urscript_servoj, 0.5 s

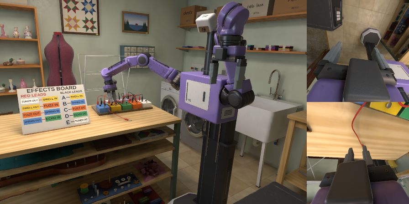R joints 134 35 -37 63 41 -96 43, 418 -611 1004, -12 28 -95, -93 -38 1, 29. L joints 170 -20 -47 93 59 -115 -6, 383 394 1304, 0 0 -100, 0 -100 0, 94. Torso joints 774. Base. Camera 947 855 1413, -50 -82 -26, -86 51 3
servoj([2.3341, 0.6082, -0.6482, 1.0909, 0.7217, -1.6742, 0.7516]) # right
rq_move(177) # right
servoj([2.9627, -0.3459, -0.8139, 1.6263, 1.0355, -2.0116, -0.1119]) # left
rq_move(0) # left
set_torso([0.774])
set_base([0.000, 0.000, 0.0000])

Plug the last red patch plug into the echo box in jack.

servoj([1.9428, 0.7781, -0.2798, 0.8298, 0.9220, -2.2740, 0.9103]) # right
rq_move(172) # right
servoj([2.9634, -0.3461, -0.8149, 1.6279, 1.0344, -2.0098, -0.1144]) # left
set_base([0.000, 0.000, -0.0001])
